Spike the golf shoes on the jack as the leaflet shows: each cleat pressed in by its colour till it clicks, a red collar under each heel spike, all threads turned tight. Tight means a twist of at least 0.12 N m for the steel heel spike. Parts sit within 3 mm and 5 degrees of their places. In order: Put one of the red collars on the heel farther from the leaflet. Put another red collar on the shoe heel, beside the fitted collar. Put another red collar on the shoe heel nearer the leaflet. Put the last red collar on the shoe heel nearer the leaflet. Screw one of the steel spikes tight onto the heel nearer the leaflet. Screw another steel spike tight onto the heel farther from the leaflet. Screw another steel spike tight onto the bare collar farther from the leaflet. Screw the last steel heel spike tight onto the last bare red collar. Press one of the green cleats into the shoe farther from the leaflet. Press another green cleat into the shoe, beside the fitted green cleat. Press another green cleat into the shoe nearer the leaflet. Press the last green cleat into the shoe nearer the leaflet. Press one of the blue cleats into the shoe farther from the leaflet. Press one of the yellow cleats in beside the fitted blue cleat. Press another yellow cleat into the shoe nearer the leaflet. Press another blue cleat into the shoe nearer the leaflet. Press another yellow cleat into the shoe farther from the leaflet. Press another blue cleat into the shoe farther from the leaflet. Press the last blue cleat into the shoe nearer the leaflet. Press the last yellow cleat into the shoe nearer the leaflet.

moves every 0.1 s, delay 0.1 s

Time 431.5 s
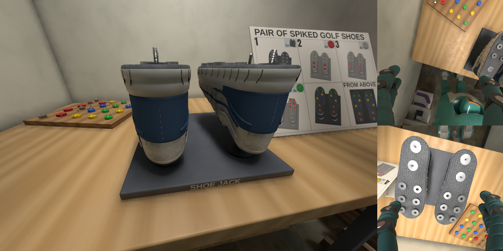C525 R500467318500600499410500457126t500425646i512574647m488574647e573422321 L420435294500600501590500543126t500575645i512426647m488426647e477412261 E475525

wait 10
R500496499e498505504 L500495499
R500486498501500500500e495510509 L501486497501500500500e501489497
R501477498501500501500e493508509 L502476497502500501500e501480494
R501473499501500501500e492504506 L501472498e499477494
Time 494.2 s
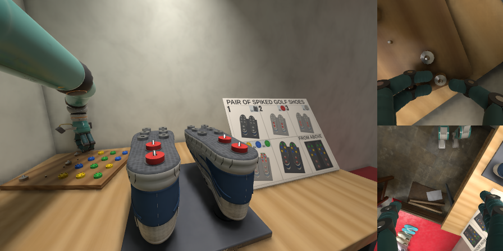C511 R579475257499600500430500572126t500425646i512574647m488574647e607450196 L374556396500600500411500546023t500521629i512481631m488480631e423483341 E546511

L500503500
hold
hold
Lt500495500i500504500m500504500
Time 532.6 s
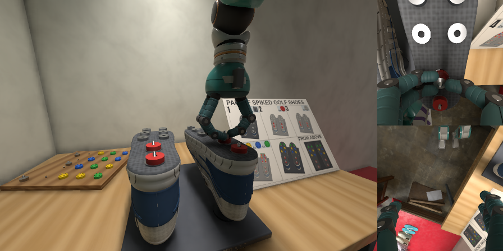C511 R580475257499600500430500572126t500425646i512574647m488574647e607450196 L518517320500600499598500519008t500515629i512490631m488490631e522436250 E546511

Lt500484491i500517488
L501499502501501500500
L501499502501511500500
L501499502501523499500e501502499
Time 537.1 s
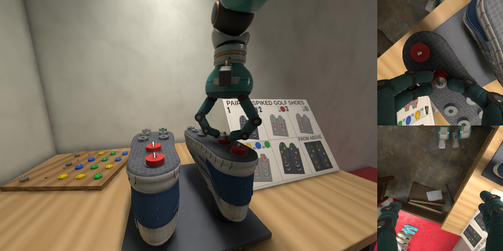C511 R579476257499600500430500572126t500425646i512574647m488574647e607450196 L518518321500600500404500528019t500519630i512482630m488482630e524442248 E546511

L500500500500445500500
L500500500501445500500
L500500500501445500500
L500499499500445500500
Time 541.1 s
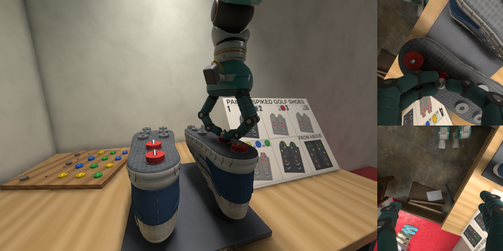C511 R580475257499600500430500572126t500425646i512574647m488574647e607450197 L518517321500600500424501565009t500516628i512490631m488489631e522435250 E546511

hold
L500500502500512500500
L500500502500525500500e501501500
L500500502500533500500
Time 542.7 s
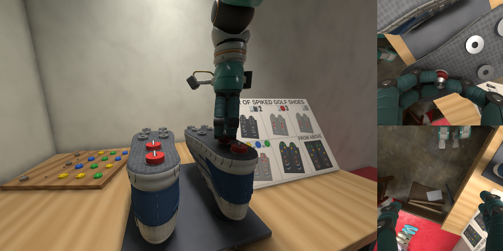C511 R580475257499600500430500572126t500425646i512574647m488574647e607450196 L518517321500600500527500596009t500515628i512488632m488490631e522436250 E546511

L500500501500523500500
L500500501501532500500e500500500
L500500502501539500500
L500500502500541500500t500486492i500519487e501502500
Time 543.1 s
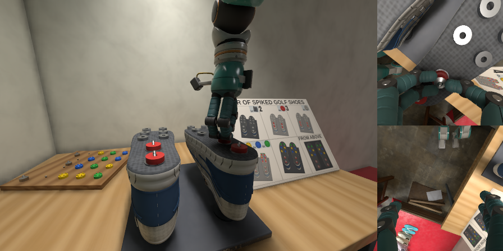C511 R579475257499600500430500572126t500425646i512574647m488574647e607450196 L518517320500600500566500575009t500515628i512487632m488491630e521435249 E546511

L499500502500542500500
L499500503500542500500t500484491i500524484m500507497e500499500
L499500502500539500500t500484491m500503501e500500501
L499500503500524499500
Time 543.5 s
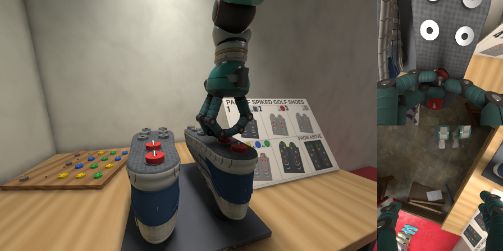C511 R579475257499600500430500572126t500425646i512574647m488574647e607450196 L518517320499600500595501531004t500514628i512486632m488500626e521435249 E546511

L499501503500509499500i500525482m500500501
hold
Lt500484490m500498502
Lt500488493i500520488
Lt500496498i500508497m500500501
Lt500501500i500499500m500499500
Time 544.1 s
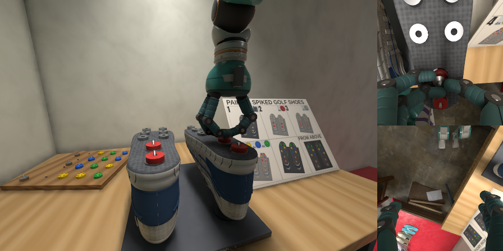C511 R580475257499600500430500572126t500425646i512574647m488574647e607450196 L518517320500600500599500517004t500514629i512486633m488501626e521435249 E546511

Lt500502500i500498500m500497500
Lt500504500i500496500m500496500
Lt500505500i500495500m500494501
L499500503t500508500i500492499m500483503
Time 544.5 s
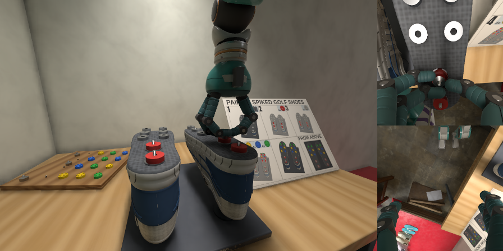C511 R580475257499600500430500572126t500425646i512574647m488574647e607450196 L519517320500600500599500516007t500516629i512485632m488500625e521435249 E546511

Lt500503500i500492499m500479504
Lm500475506
Li500499499m500474506
Li500503500m500484504
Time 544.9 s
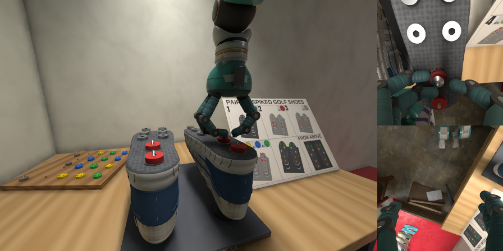C511 R580475257499600500430500572126t500425646i512574647m488574647e607450196 L519517321500600500599500516023t500522629i512477631m488486628e521435249 E546511

Lm500500501
Li500503500m500508500
L500497500
L500494500
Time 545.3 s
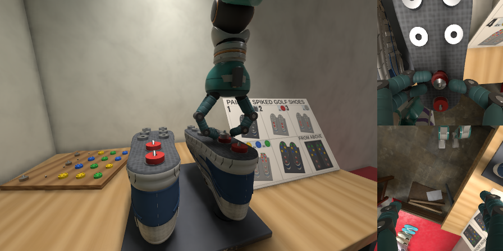C511 R580475257499600500430500572126t500425646i512574647m488574647e607450196 L518517321500600500599500516026t500521629i512480631m488477631e521435250 E546511

L500487500500498500500
L497481501500496501500m500501500
L489479505500494500500
L477481511500492500500
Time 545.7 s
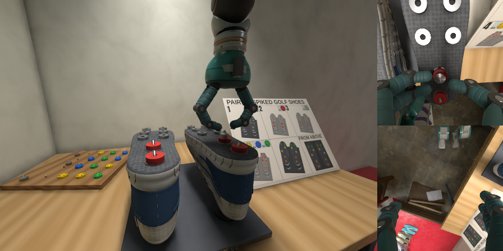C511 R579475257499600500430500572126t500425646i512574647m488574647e607450196 L518511321500600500598500519024t500521629i512480631m488480631e520433249 E546511

L462487518500492500500e498490522
L449494523500492500500e502497531
L444499526500492500500e502499540
L444500526500492501500e500500545
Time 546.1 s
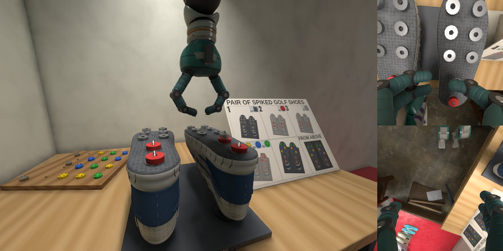C511 R579475257499600500430500572126t500425646i512574647m488574647e607450196 L502506328501600500595499531023t500521629i512480631m488480631e520429258 E546511

L444499526500492501500e494496549
L443500525500492501500
L444500526501492500500
L444500526501492501500
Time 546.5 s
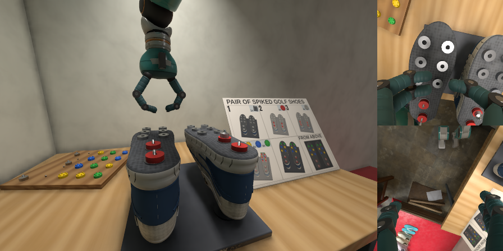C511 R580475257499600500430500572126t500425646i512574647m488574647e607450196 L477505339500600499591500542023t500521629i512480631m488480631e517426279 E546511

L444500526500492501500
L444502526500492501500
L445508525500491500500
L446515525501491500500
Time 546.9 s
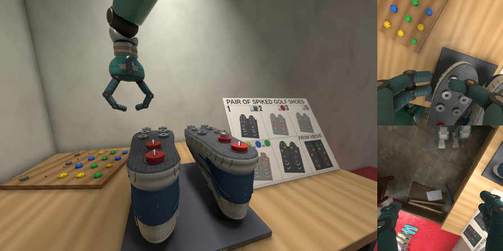C511 R580475257499600500430500572126t500425646i512574647m488574647e607450196 L452506351500600499585500553023t500521629i512480631m488480631e505424303 E546511

L448522524501492501500
L450527523501492501500
L452530523501492500500
L452531522500492500500
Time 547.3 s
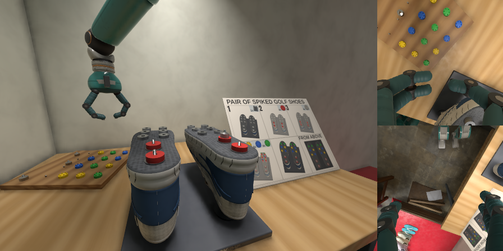C511 R580475257499600500430500572126t500425646i512574647m488574647e607450196 L429515361500600500577500564023t500521629i512480631m488480631e488430323 E546511

L452532522500492500500
L452532522501492501500
L452532522501492501500
L453531522501492500500
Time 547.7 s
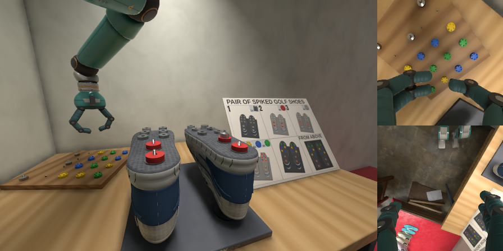C511 R580475257499600500430500572126t500425646i512574647m488574647e607450196 L408528371500600499569501573023t500521629i512480631m488480631e469442338 E546511

L453531522501492500500
L454531522501492500500
L460528519501492500500
L468522515501492500500
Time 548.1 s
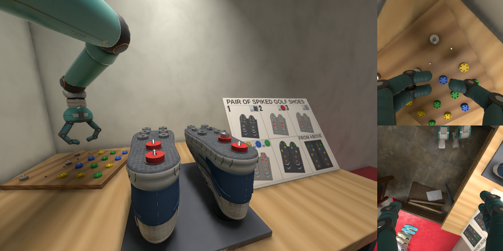C511 R580475257499600500430500572126t500425646i512574647m488574647e607450196 L387542380500600499559500581023t500521629i512480631m488480631e447457344 E546511

L478515511501493500500e476529499
L486511507500494500500e488526498
L494507504
hold
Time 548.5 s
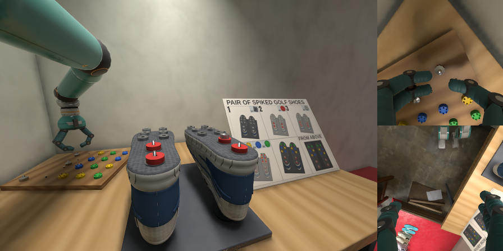C511 R580475257499600500430500572126t500425646i512574647m488574647e607450196 L375550386500600499550501587023t500521629i512480631m488480631e433471344 E546511

L500499500
hold
L500501500
L500508500e502510500
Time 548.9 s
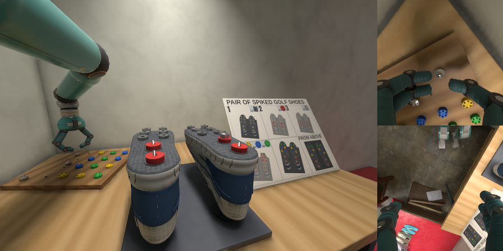C511 R580475257499600500430500572126t500425646i512574647m488574647e607450196 L375550386500600500550500587023t500521629i512480631m488480631e433471344 E546511

L499515500e501518500
L498516500e500518499
L499513499e500514499
L500509499e501510498
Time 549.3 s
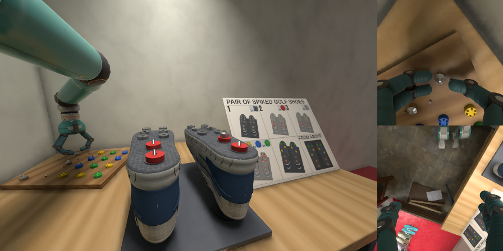C511 R580475257499600500430500572126t500425646i512574647m488574647e607450196 L374555386500600500550500587023t500521629i512480631m488480631e433478344 E546511

L500506500e501508498
L500503500
hold
hold
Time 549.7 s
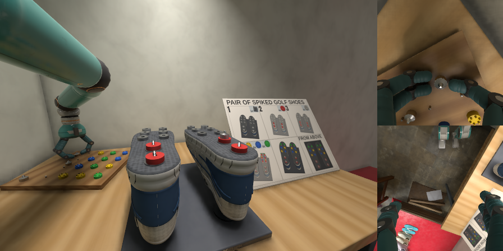C511 R580475257499600500430500572126t500425646i512574647m488574647e607450196 L374558386500600500550500587023t500521629i512481630m488480630e433480344 E546511

Lt500496500i500504500m500504500
Li500505500m500505500
Lt500496500m500505500
Lt500497500i500505500m500505500
Lt500497500i500505500m500505500
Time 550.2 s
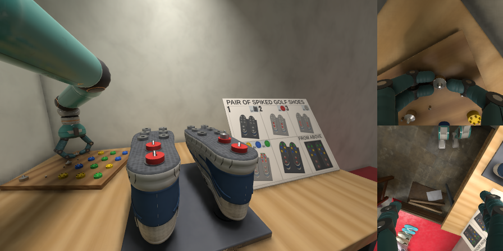C511 R579475257499600500430500572126t500425646i512574647m488574647e607450196 L374558386500600500550500587015t500517629i512485630m488485630e434480344 E546511

Lm500505500
Lt500502500i500499500m500505500
Lt500500499i500501499m500500499
Lt500497498i500502498m500501498
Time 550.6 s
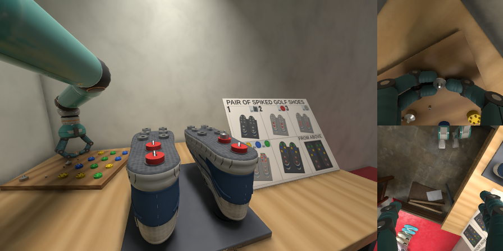C511 R579475257499600500430500572126t500425646i512574647m488574647e607450196 L374557386500600500550500587011t500516630i512487631m488489631e434480344 E546511

Lt500497499i500502499m500499499
Lt500497499i500502500m500501500
L500496500
L500491500500498500500e504500501
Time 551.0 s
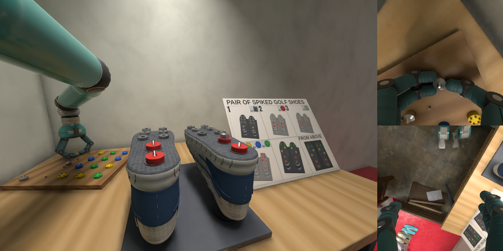C511 R579475257499600500430500572126t500425646i512574647m488574647e607450196 L374557386500600500550500587011t500516629i512487630m488488630e434480344 E546511

L502485499500488500500i500503499m500502499e508499501
L506481497500476500500e513493502
L515477492500465500500
L526477485500457501500t500497499m500503499
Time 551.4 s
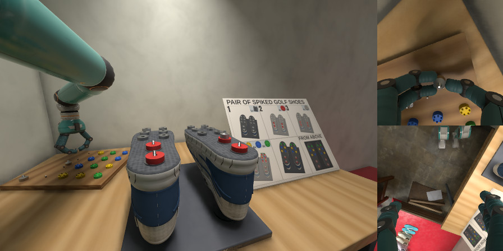C511 R579475257499600500430500572126t500425646i512574647m488574647e607450196 L376550385500600500526500597011t500516629i512487631m488488630e440477345 E546511

L537474479500454501500i500504498
L545470475499453500500t500496499
L549468473499453500500
L550469472499453500500
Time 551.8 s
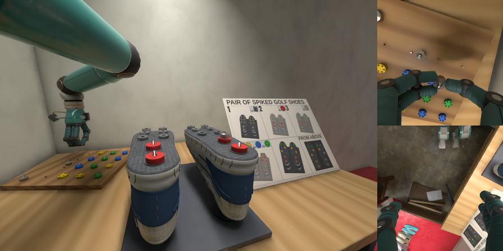C511 R579475257499600500430500572126t500425646i512574647m488574647e607450196 L393538375500600501458499591010t500515629i512488631m488489631e465466344 E546511

L549469472499453500500
L549469472499453499500e550476478
L549469472499453499500
L549469472499454500500
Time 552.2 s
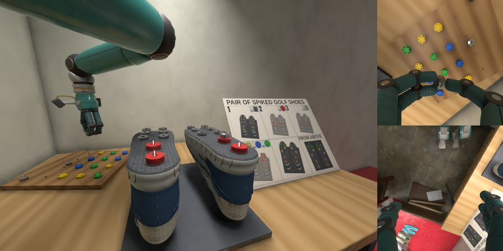C511 R579475257499600500430500572126t500425646i512574647m488574647e607450196 L415525363500600501409499541010t500515629i512487631m488489631e488457334 E546511

L549469472499454500500
L550470472499453499500
L551474471499453499500
L552478470498453500500
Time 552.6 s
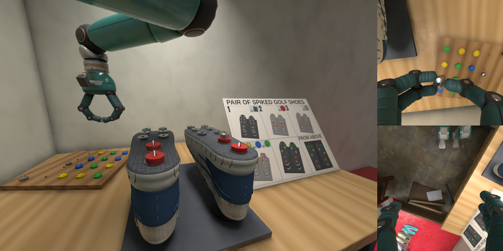C511 R579475257499600500430500572126t500425646i512574647m488574647e607450196 L434513352500600501402500480010t500515629i512487631m488489631e503453322 E546511

L553485469498453500500
L555493469499453499500
L555498469499454499500e531518441
L553500469499455500500e525520439
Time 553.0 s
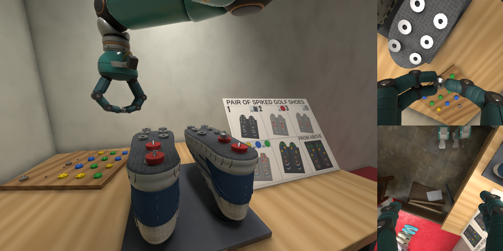C511 R580475257499600500430500572126t500425646i512574647m488574647e607450196 L460505337500600501446501416010t500515629i512487631m488489631e524460292 E546511

L546502473499455500500e517522446
L538504478499454499500e510519455
L527506485499460499500e505504465
L517508490499468500500e502491473
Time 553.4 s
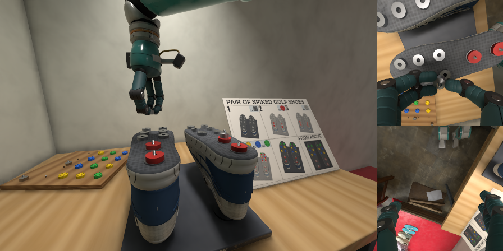C511 R579475257499600500430500572126t500425646i512574647m488574647e607450196 L478506327500600501503501400010t500515629i512487631m488489631e528466275 E546511

L509506495499481500500e501490485
hold
hold
hold
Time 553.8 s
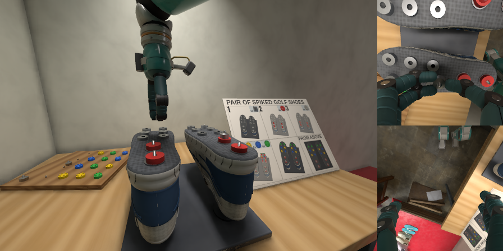C511 R580475257499600500430500572126t500425646i512574647m488574647e607450196 L482508325500600500533500406010t500515629i512487631m488489631e529464267 E546511

hold
B497495502
B493487505
B488480507
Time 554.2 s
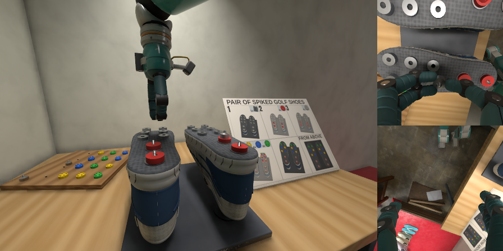C511 R579475257499600500430500572126t500425646i512574647m488574647e607450196 L482508325500600499533499406010t500515629i512487631m488489631e529464267 E546511

L501498496501500500500 B486476508
B486476508
B489481507
B494491504
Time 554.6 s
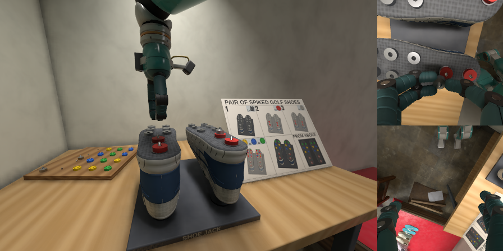C511 R580475257499600500430500572126t500425646i512574647m488574647e607450197 L482508325500600500533500406010t500515629i512487631m488489631e529464268 E546511

hold
hold
hold
L501500499
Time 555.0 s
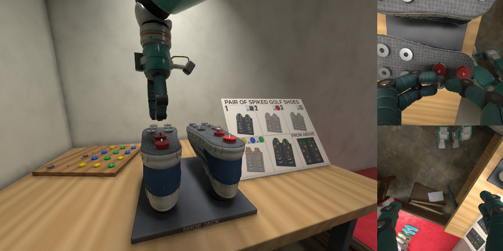C511 R579475257499600500430500572126t500425646i512574647m488574647e607450196 L482508325500600500533500406010t500515629i512487631m488489631e529464267 E546511

hold
hold
hold
L499509501e500499499
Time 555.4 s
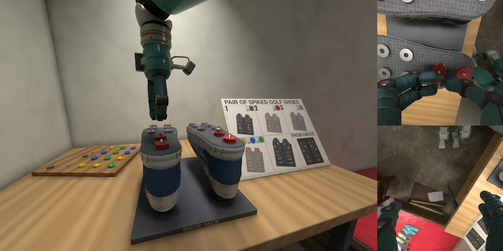C511 R579475257499600500430500572126t500425646i512574647m488574647e607450196 L482508325500600500533500406010t500515629i512487631m488489631e529464267 E546511

L499517501e500498498
L500516500e500497497
L500511500e500497498
L500507500e500496498
